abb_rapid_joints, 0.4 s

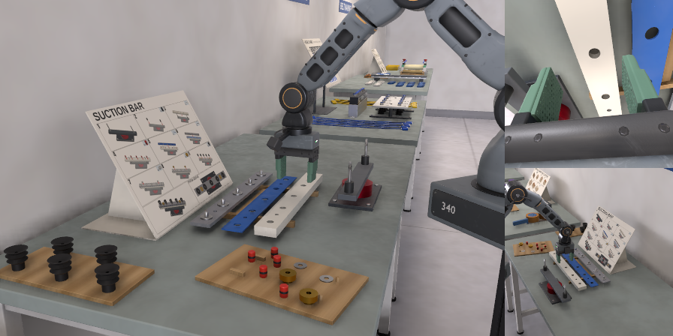R joints 50 37 102 0 41 -91, 355 -357 91, -1 1 -100, 65 -76 -1, 66. Torso joints 541. Base. Camera 927 611 416, -41 -87 -27, -91 42 0
MoveAbsJ [50.4,37.4,102.1,0.0,41.0,-90.9], vmax, fine, tool0;
g_MoveTo 65.7;
Set_torso [540.6];
Set_base [0.0,0.0,0.0];

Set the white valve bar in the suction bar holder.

MoveAbsJ [50.4,41.4,101.0,0.3,37.6,-94.8], vmax, fine, tool0;
